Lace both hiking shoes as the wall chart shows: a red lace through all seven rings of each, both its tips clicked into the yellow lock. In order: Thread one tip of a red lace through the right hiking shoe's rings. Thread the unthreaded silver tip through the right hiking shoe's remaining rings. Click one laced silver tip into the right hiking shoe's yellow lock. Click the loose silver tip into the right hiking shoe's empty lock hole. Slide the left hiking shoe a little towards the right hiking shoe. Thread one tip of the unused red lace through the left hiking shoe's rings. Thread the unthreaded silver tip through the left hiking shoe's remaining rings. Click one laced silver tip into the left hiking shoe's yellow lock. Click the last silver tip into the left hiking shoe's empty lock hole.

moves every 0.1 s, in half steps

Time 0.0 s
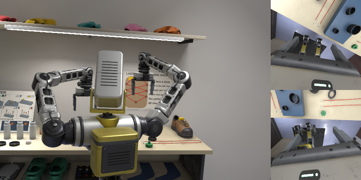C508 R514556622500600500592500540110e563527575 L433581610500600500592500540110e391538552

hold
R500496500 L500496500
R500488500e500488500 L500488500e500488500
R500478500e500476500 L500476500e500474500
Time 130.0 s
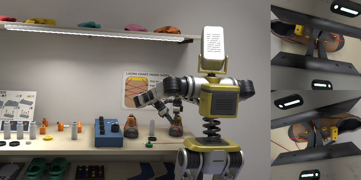C508 R584617712504599517520483597004e647575674 L578619714566576500480517404014e513569648

hold
R506496498500502497500 L498496501
R516490495499502493500 L498490501
R525488493497502490500 L498484501
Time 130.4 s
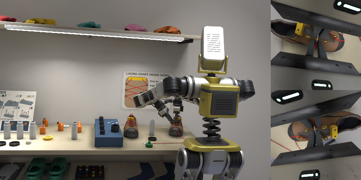C508 R585616712506598517520482596004e647574674 L578618714566575500480517404013e513569648

R527486492496502488500 L500482500
R525484493498502488500 L503482500
R522484493500502490500e510486510 L504484499
R519488495500500500500e524486511 L510486497501498504500
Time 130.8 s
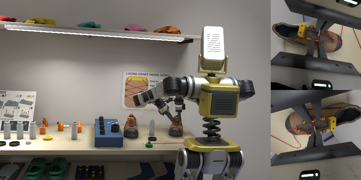C508 R591613710514598515520482596004e649572676 L578614714566576500480518404013e512568648

R510492500502496516500e543500506 L517488496502498509500
R505496503506496526500e553514499 L525490496503498513500
R504496502505496529500 L526492494502498516500
R501494502504496525500 L525496493503498513500
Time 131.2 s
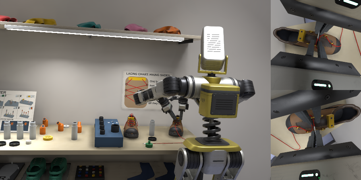C508 R592611710501598518520482596004e659574676 L583612713559580502480517404013e513565650

R501496502502496516500 L522500495502498509500
R500500500501498507500 L515502496
hold
L502500499
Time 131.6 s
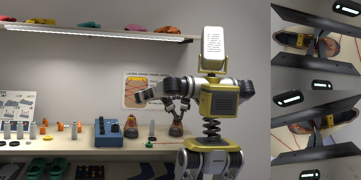C508 R593611710490598519520483596004e663576675 L586612712555584503480517404013e514564651

L500500500500500500487
hold
hold
hold
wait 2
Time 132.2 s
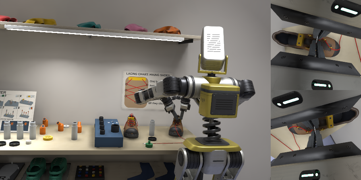C508 R593611711490598519520483596004e663576675 L587612712555584503480517404004e514564651

R500500500500500500510
R500500500500500500509
hold
hold
R502502503502498509500 L500500503502498509500
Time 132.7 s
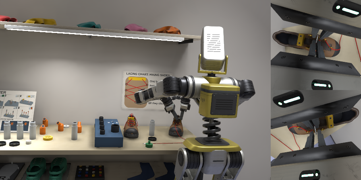C508 R593611710490598519520483596013e663576675 L586612712555584503480517404004e514564651

R507506509506496523500 L497500510506496523500
R511508514508494532500 L497498515508494532500
R512508516507494535500 L495496517507494535500
R511508517509494537500 L495496517509494537500
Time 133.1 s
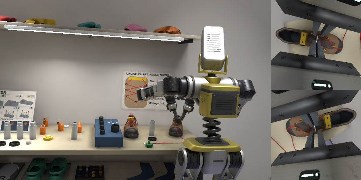C508 R595612713469592523520483596013e674581671 L586611715536593509480517404004e518559656

R511506517509494537500 L494496518509494537500
R511506514507492535500 L494496515507494535500
R508508514507494535500 L494498512507494535500
R503514510506496526500 L499506508506494526500
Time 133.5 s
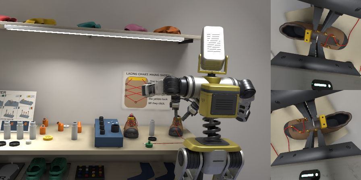C508 R597614716444579526520483596013e685586662 L585611718509598516479518404004e526553661

R501522507 L507516505
R497522502 L508518501
R497510500500500500500 L504510499500500500500
L506502498
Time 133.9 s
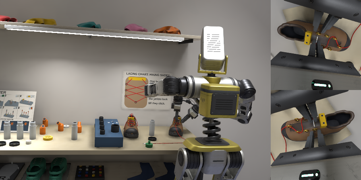C508 R596618717440576526520483596013e686588660 L586614719503598517480517404004e530554662

R500500500 L515504496
L520508497
L523508497
L519506498
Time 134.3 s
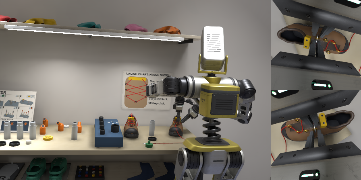C508 R596618717440576526520483596013e686588660 L590615718503598517480517404004e533555663

hold
hold
hold
R500500500500500500487
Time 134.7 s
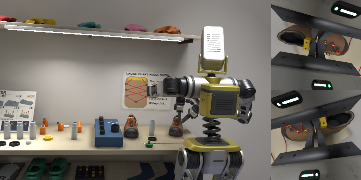C508 R596618717440576526520483596013e686588660 L591615718503598517480517404004e533555663

hold
hold
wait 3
L501500502500500500510
L501500502500500500509
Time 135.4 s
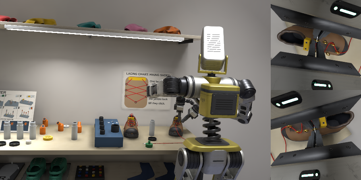C508 R596618717440576526520483596004e686588660 L591615718503599517480517404006e533555663

hold
hold
R504502499 L499496498
R516506498 L499490498e497488502
R523508497 L500486500
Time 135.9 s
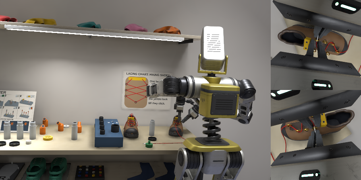C508 R597618717440576526520483596004e688588660 L591615718504598517480517404013e533554663

R526508497 L500484500
R526508497 L502482499
R526510497 L503482500
R524502486498508497500 L502484496498500497500
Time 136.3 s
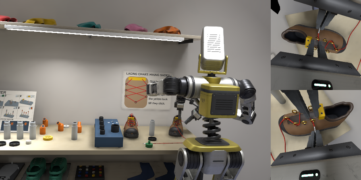C508 R604620716440576526520483596004e692588657 L591610718503598517480517404013e533552664

R522486470493520491500 L498486491494502492500
R520476461489530486500 L496488488492502486500
R519474457488532484500 L494492487490502485500
R519478457488532484500 L494492487490502485500
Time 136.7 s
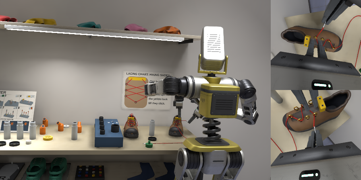C508 R608616708453582531537487592004e695588656 L590608716512599511480514403013e529552662

R518484455486532486500 L494490487489500486500
R514494450484532487500 L494488487489500486500
R509508444484532490500 L494490487490502485500
R504522441484532490500 L494490487490502485500
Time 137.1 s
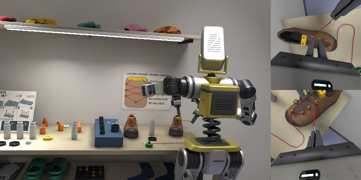C508 R612614697469590532558491581004e692590655 L589605713524597504480508402013e524554660

R501530440483532491500 L493490488490502485500
R500536439483534491500 L496490488490502485500
R500536439483534491500 L496488488489500486500
R501538440481532492500 L494488487490500487500
